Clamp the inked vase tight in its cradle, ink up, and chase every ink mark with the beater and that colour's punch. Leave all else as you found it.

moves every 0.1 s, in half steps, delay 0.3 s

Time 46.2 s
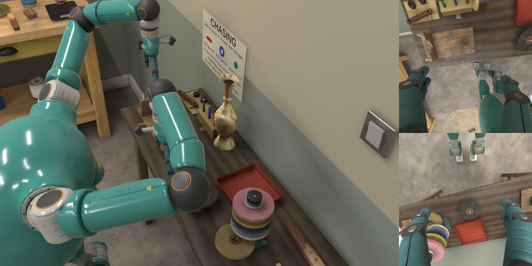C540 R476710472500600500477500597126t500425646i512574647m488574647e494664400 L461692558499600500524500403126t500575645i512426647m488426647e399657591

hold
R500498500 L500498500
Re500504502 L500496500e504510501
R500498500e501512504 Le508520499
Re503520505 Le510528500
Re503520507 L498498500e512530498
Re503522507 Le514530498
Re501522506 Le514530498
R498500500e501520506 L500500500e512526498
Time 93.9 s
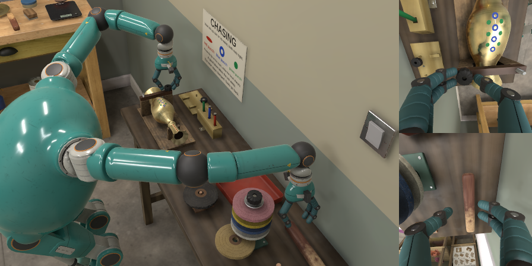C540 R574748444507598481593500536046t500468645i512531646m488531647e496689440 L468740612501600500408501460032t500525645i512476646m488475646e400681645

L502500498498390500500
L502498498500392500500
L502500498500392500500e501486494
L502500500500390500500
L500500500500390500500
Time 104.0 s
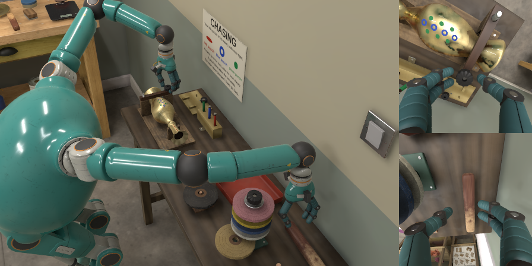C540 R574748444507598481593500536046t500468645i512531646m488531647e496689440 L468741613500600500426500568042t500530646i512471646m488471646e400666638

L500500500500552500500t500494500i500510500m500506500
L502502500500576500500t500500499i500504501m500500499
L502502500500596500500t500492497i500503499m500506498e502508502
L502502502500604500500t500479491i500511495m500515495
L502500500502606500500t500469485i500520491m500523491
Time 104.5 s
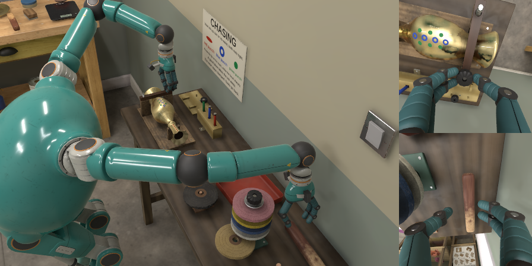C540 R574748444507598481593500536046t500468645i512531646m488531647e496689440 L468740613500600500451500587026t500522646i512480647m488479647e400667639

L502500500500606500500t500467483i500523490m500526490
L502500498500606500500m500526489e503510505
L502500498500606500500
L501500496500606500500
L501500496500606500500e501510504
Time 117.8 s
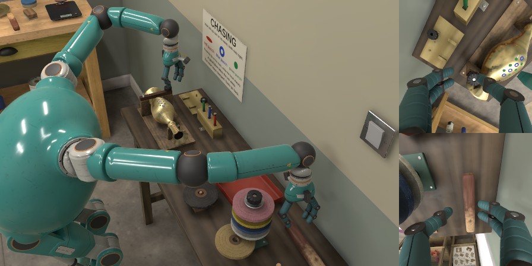C540 R574748444507598481593500536046t500468645i512531646m488531647e496689440 L475735615502600501454501411042t500530645i512471646m488471647e404678642

L527510510496398497500
L527512510496398497500
L525514510496400497500
L525514510497400495500e514496490
L525514510497400495500e514492488
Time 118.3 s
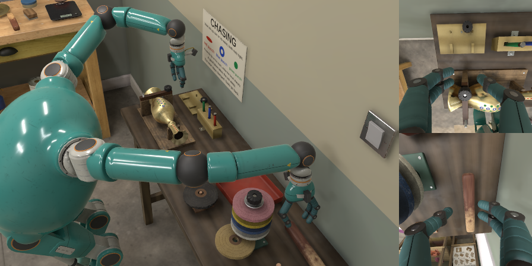C540 R574748444507598481593500536046t500468645i512531646m488531647e496689440 L481737618503600501544500410042t500530645i512471646m488471647e408677640

L527514508497400495500e518496487
L527516510494398497500e518500489
L527520510494398497500
L525520510495400495500
L525522508495400495500
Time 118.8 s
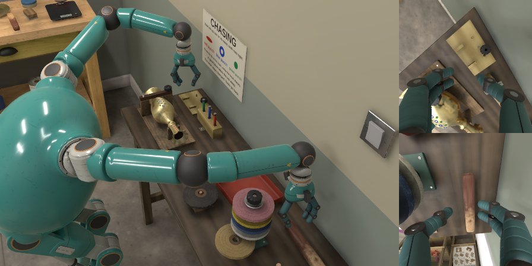C540 R574748444507598481593500536046t500468645i512531646m488531647e496689440 L488741620505600502598495482042t500530645i512471646m488471647e413676637

L525520510494400497500
L525522510492400497500e521502485
L525524510493400495500e519500485
L525524508495400495500
L523526508493400495500
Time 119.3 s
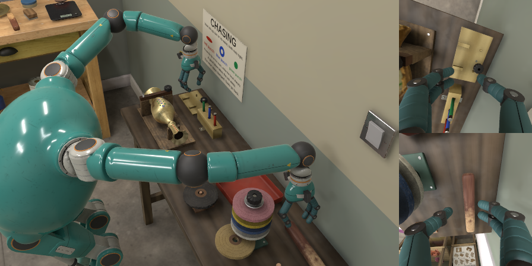C540 R574748444507598481593500536046t500468645i512531646m488531647e496689440 L495746623506600503572493569042t500530645i512471646m488471647e418678634

L521526509493400495500
L521528509493400495500
L521528507492402497500
L519526507490410496500
L513520506493432495500
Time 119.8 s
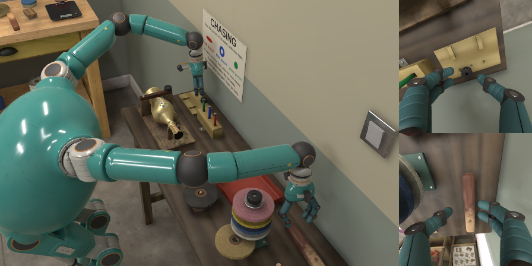C540 R574748444507598481593500536046t500468645i512531646m488531647e496689440 L502753626508600504488497599042t500530645i512471646m488471647e424679630

L510512504496454497500
L504506501498478500500
L500502500500494500500
hold
hold
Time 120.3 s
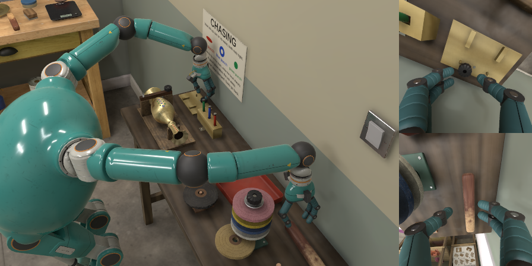C540 R574748444507598481593500536046t500468645i512531646m488531647e496689440 L506759628509599504426504567042t500530645i512471646m488471647e428682627

hold
L500508500
L500516500
L500524500e505504497
L502528500
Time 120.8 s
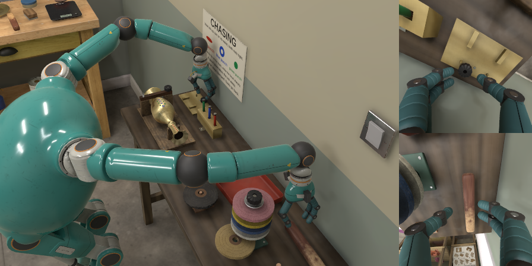C540 R574748444507598481593500536046t500468645i512531646m488531647e496689440 L506759628509599504424504565042t500530645i512471646m488471647e428682627

L502524498
L500516500
L500506500
hold
hold
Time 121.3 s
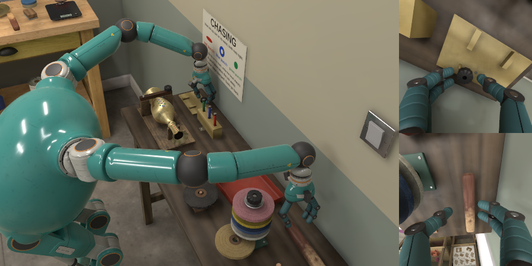C540 R574748444507598481593500536046t500468645i512531646m488531647e496689440 L506765628509599504424504565042t500530645i512471646m488471647e429684627

hold
Lt500495500i500504500m500505500
hold
Lt500495500i500504500m500505500
Lt500495500i500504500m500505500
Lt500495500i500504500m500505500
Lt500495500i500504500m500505500
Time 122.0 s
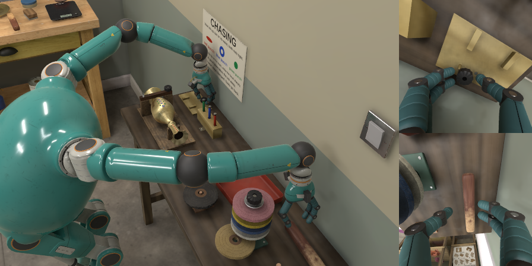C540 R574748444507598481593500536046t500468645i512531646m488531647e496689440 L506766628509599504424504565036t500527645i512473646m488474647e429685627

Lt500498500i500504500m500505500
Lt500501500i500504500m500500499
Lt500493498i500503499m500505498
Lt500480492i500512496m500514495
Lt500470486i500519493m500522492
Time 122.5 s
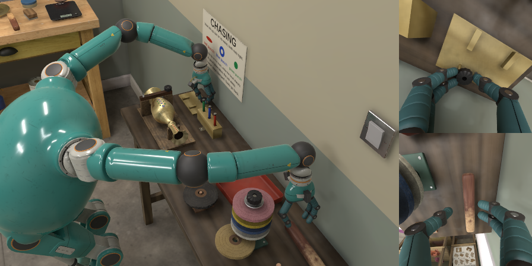C540 R574748444507598481593500536046t500468645i512531646m488531647e496689440 L506766628509599504424504565027t500522646i512478646m488479647e429685627

Lt500477490i500516494m500518494
Li500517494m500519494
hold
hold
hold
